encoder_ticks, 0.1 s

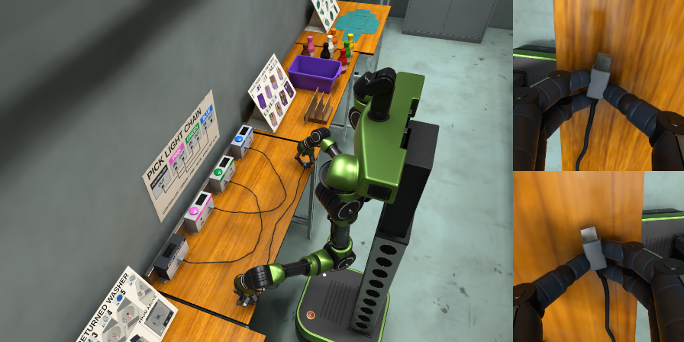R joints 33 -17 127 22 -76 147, 373 -361 18, 0 0 -100, -100 -3 0, 9, tips 0 -16 144, 12 11 146, -12 11 146. L joints 47 -12 123 28 -81 137, 350 438 17, 0 0 -100, 100 3 0, 8, tips 0 12 144, 12 -14 146, -12 -13 146. Torso joints 688. Base. Camera -40 1027 1498, 31 -61 -73, -92 -40 -6
2418,1858,3489,2294,1182,3721,9,0,-16,144,12,11,146,-12,11,146,2587,1911,3444,2363,1124,3611,8,0,12,144,12,-14,146,-12,-13,146,688,0,0,2048

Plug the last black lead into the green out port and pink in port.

2418,1858,3489,2294,1182,3721,0,0,-2,140,12,-1,141,-12,2,142,2587,1911,3444,2363,1124,3611,0,0,-4,138,12,0,141,-12,0,141,688,0,0,2048
